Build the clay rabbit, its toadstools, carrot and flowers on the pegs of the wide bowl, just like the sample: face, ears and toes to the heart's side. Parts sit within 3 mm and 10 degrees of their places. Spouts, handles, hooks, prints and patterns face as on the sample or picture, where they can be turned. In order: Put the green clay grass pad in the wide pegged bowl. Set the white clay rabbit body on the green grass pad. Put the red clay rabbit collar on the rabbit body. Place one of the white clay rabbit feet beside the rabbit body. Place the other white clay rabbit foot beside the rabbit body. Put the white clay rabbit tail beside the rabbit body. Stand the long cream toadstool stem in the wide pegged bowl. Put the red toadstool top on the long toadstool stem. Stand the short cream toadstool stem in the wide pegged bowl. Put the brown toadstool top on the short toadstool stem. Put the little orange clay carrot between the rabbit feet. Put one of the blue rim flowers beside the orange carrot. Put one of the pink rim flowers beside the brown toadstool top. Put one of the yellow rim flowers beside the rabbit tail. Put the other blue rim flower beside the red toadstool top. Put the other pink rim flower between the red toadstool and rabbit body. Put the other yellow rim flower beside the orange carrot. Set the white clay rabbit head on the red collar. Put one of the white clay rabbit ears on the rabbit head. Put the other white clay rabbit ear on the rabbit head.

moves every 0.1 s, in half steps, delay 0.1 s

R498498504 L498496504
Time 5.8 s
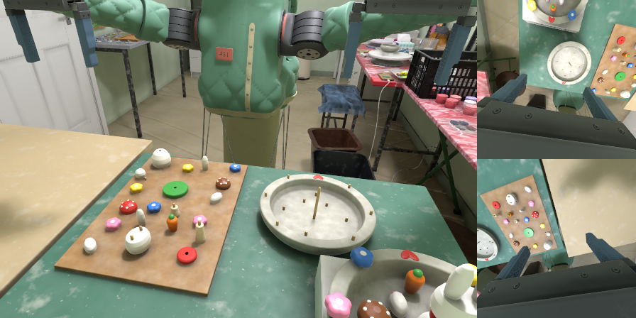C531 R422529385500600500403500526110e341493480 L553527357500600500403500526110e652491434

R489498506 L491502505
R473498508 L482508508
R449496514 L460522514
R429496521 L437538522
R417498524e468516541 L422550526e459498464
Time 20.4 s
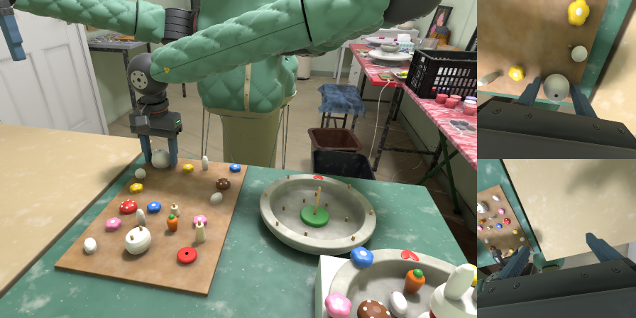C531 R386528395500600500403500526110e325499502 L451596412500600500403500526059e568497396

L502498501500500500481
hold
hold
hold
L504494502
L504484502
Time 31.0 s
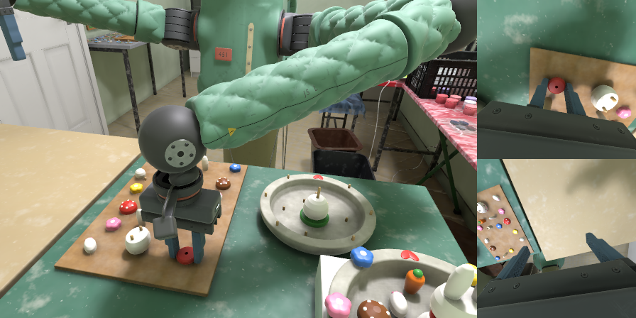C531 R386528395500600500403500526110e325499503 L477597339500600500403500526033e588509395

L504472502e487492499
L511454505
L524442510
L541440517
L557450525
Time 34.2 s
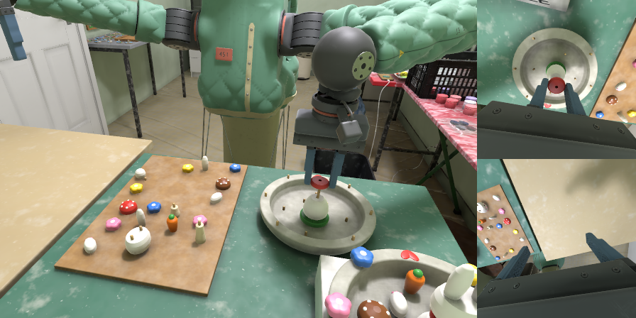C531 R386528395500600500403500526110e325500502 L536577364500600500403500526033e646503425

L501506503
L501508503
L501508503
L501508503
L501508503
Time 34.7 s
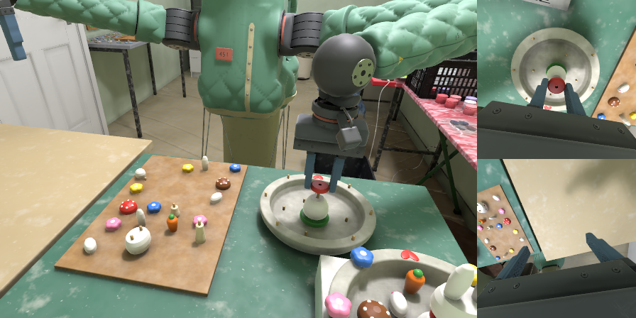C531 R386528395500600500403500526110e325500502 L536579363500600500403500526033e646504424

L501508503
L499508502
L499508502
L499506502
L501506503e487498490
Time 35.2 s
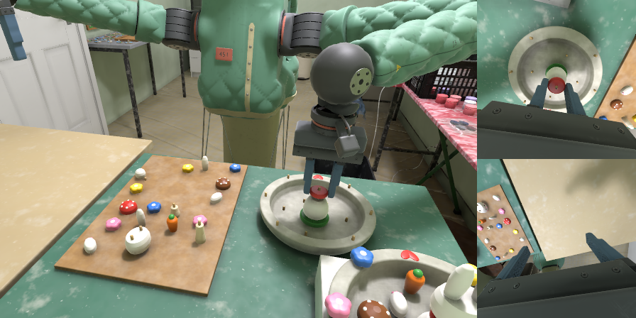C531 R386528395500600500403500526110e325500502 L536582364500600500403500526033e646505424

L501506503
L499504502
hold
hold
L501500503500500500510
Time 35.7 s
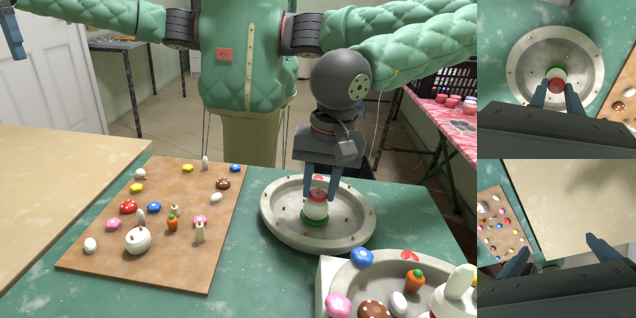C531 R386528395500600500403500526110e325500502 L536584364500600500403500526033e646505424

L501500503500500500509
hold
hold
L499494502
L499482502
L499468502
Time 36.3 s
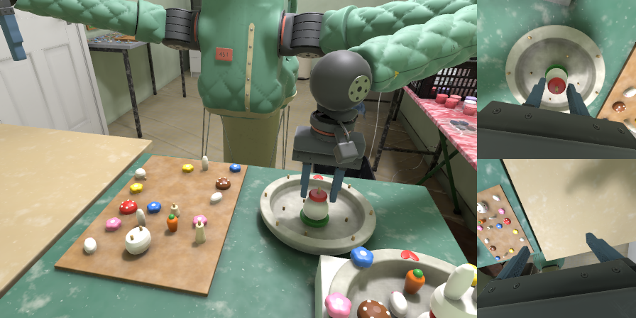C531 R386528394500600500403500526110e325500502 L536584364500600500403500526042e646504424

L494452504500504500500
L484448507500508500500
L465470512500510500500
L446496517500514500488e453484468
L424516523500518500500
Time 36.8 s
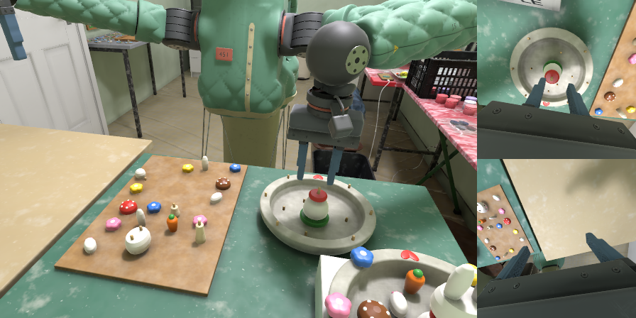C531 R386528395500600500403500526110e325500502 L531575365500600500405500532042e641501421

L409522527500522500500
L402526529500524500500
L401526531500524500500e412500447
L399524530500524500500e406498449
L404524530499522502500e409502454
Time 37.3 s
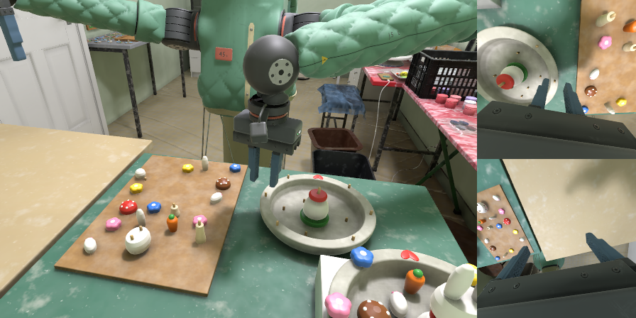C531 R386528394500600500403500526110e325499502 L506582372501600500414500551030e621499409

L413522527499520502500
L428520522500516500500
L460522514500510500500
L484522507
L499514502
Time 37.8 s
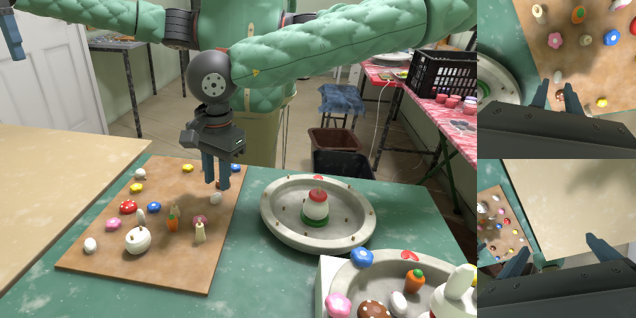C531 R386529395500600500403500526110e325500502 L487589377501600500422501562030e607501402

L502502501499500502500
hold
hold
hold
hold
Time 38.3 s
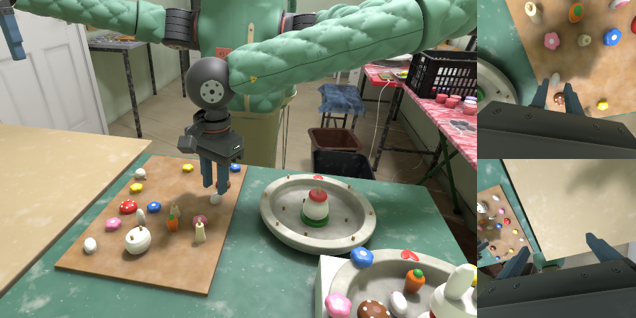C531 R386528395500600500403500526110e325500503 L487590377500600500422500563030e607502402

L504498500
L506498500
hold
hold
hold
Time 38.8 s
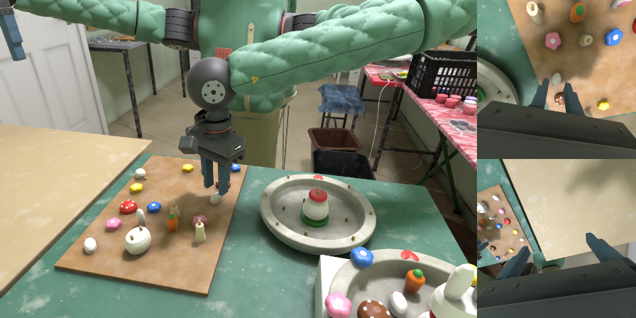C531 R386528395500600500403500526110e325500502 L488590377500600500422500563030e608502402

L502504501500508500500
L502512501500514500500
L502518501500516500500
L502518501500516500500
L502516501e486510492
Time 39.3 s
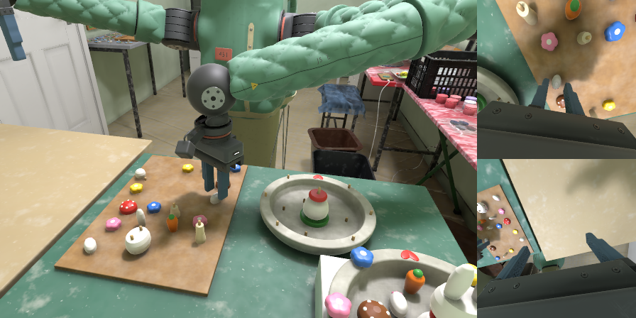C531 R386528395500600500403500526110e325500502 L488594377500600500429500571030e607504402

L501510503e488508493
L501504503
hold
hold
L502496501500500500482
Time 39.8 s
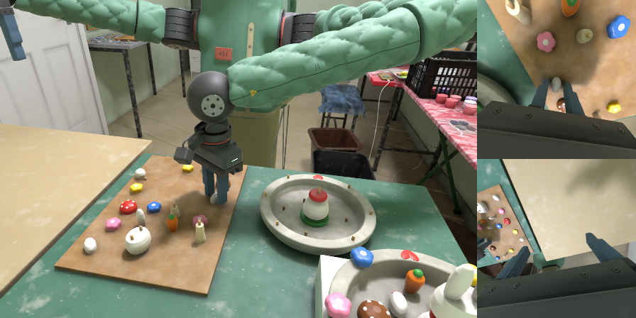C531 R386528395500600500403500526110e325499503 L487596377500600500430500572030e607504401

hold
hold
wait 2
L502498501499500502493
hold
hold
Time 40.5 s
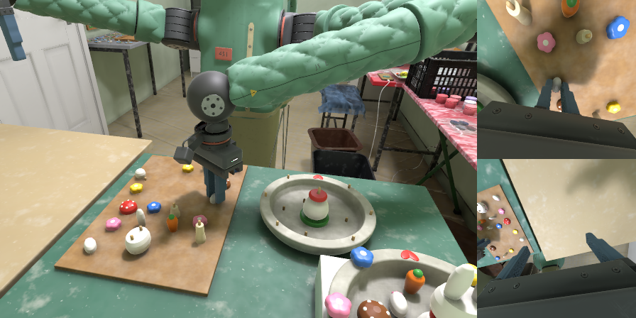C531 R386528395500600500403500526110e325499503 L487595377500600500430500572018e607504401

L504484502
L506468502
L521454502500496500500
L540448501500490500500e530484517
L569456500500482500500e556488527
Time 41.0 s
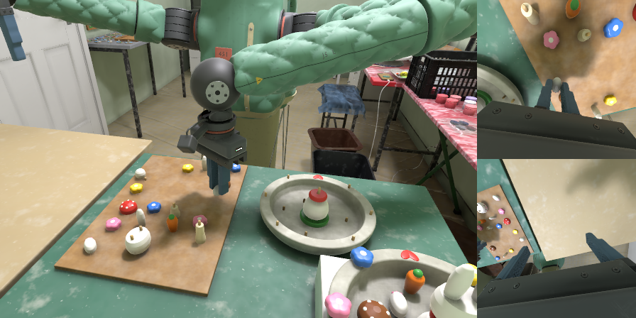C531 R386529395500600500403500526110e325499502 L492587377500600500428500569018e612501404

L591468499500476500500e574498535
L604482499500472500500e579506539
L610490500501470498500e584512543
L608500499501472498500e579520543
L607508498500472500500e576524546
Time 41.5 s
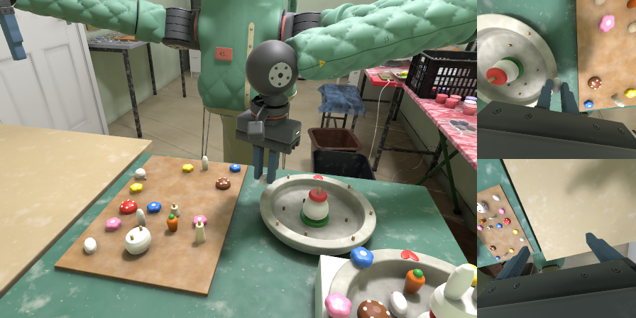C531 R386528395500600500403500526110e325499503 L518583376500600500413500549018e636502417

L589522500500476500500e558524537
L569530500500480500500
L541532500501486498500
L519530501
L506516502500498500500
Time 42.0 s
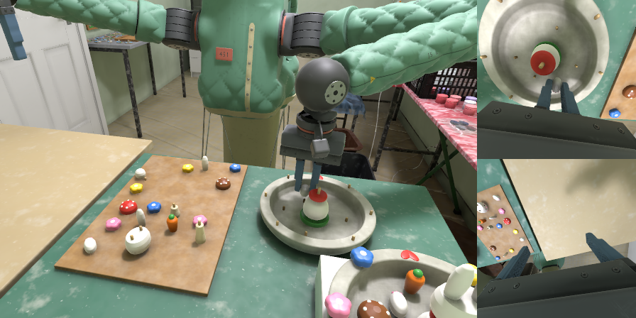C531 R386528395500600500403500526110e325500502 L534591376500600500406500535018e647507424

L501504503500500500504
hold
hold
hold
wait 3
L498498504
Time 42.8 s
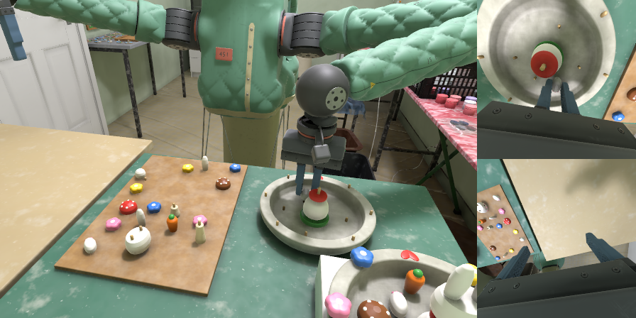C531 R386528395500600500403500526110e325500502 L534592376500600500406500535018e648508424

hold
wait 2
L500498500
L500502500499498502500
L500504500
L499506502
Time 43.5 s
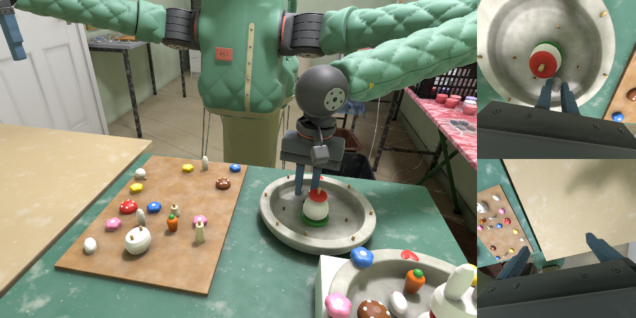C531 R386528395500600500403500526110e325500502 L534593376500600500406500534018e648508424

L499506502
L499506502
L499506502
L499506502
L501504503
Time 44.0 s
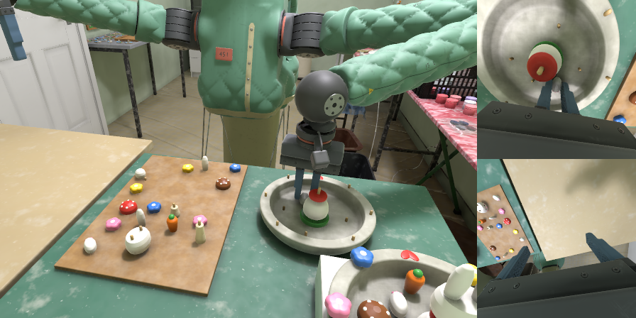C531 R386528395500600500403500526110e325500502 L534595376500600500406500534018e647509424

hold
hold
L499498502
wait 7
L499498502500500500510
L499498502500500500509
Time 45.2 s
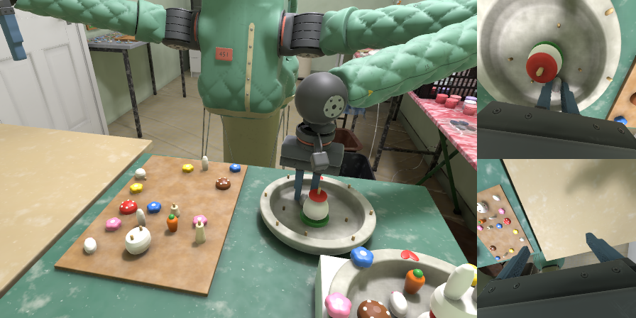C531 R386528395500600500403500526110e325500502 L534595376500600500406500534018e647509424

hold
L501496503
L501494503
L501484503
L499470502500498500500
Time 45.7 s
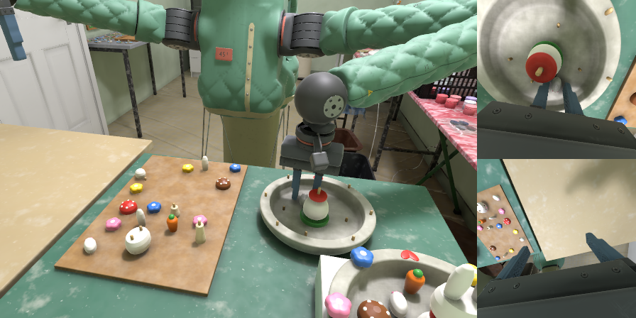C531 R386528395500600500403500526110e325500502 L534595376500600500406500534027e647509424

L494446500500496500500
L484430496498492499500
L469442492498490499500e463472479
L450468486500486500500e443474464
L425488478500482500500e422478448
